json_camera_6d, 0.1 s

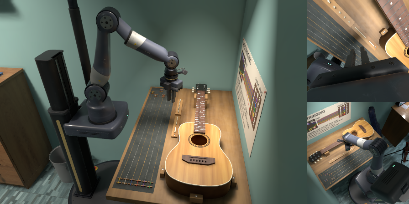R 95 -14 1235, 4 84 54, 75 33 -57, 18. Base. Camera 816, -4 -84 -54
{"arm": {"position": [0.095, -0.014, 1.235], "rotation": [0.656, -0.430, 0.620, 0.754, 0.331, -0.568], "gripper": 0.018}, "base": [0.000, 0.000, 0.000]}

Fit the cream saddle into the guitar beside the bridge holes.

{"arm": {"position": [0.107, 0.005, 1.237], "rotation": [0.462, -0.493, 0.737, 0.886, 0.215, -0.412], "gripper": 0.012}, "base": [0.000, 0.000, 0.000]}
